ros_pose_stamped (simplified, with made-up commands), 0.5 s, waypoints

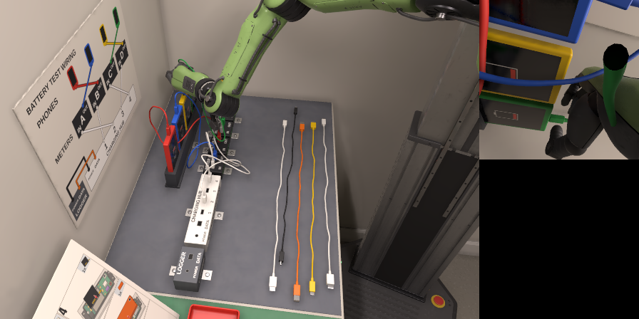R -14 -744 168, -87 -39 -31, 33 -91 23, 22, tips 16 21 107, 17 72 108, 6 44 76, -10 40 66. Base. Camera 786 -200 824, -62 -30 -73, -43 90 0
pose: {position: {x: -0.0137, y: -0.7443, z: 0.1677}, orientation: {x: 0.805, y: 0.071, z: -0.556, w: 0.195}}
gripper: {position: 0.0219}
thumb: {thumb_x: 0.0162, thumb_y: 0.0212, thumb_z: 0.1067}
index: {index_x: 0.0168, index_y: 0.0723, index_z: 0.1079}
middle: {middle_x: 0.0059, middle_y: 0.0440, middle_z: 0.0759}
ring: {ring_x: -0.0100, ring_y: 0.0403, ring_z: 0.0659}
base: {forward: 0.0000, left: 0.0000, turn_left: 0.000}

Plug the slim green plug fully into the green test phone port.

pose: {position: {x: 0.0312, y: -0.7167, z: 0.2208}, orientation: {x: 0.768, y: -0.016, z: -0.615, w: 0.178}}
thumb: {thumb_x: 0.0162, thumb_y: 0.0210, thumb_z: 0.1067}
index: {index_x: 0.0168, index_y: 0.0722, index_z: 0.1080}
middle: {middle_x: 0.0059, middle_y: 0.0435, middle_z: 0.0742}
ring: {ring_x: -0.0100, ring_y: 0.0405, ring_z: 0.0663}
base: {forward: 0.0001, left: 0.0000, turn_left: 0.001}
